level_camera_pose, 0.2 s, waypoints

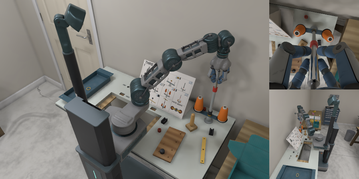R 424 846 1053, 0 100 0, 30 0 -95, 24, tips 0 -21 156, 21 0 156, 0 21 157, -21 0 157. Base. Camera 1206, -4 65 76, 100 7 0
R606712513500600500530500405024t500500500i500500500m500500500r500500500 B500500500

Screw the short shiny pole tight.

R606712513500600500572500431027t500499500i502500501m500501500r499500500
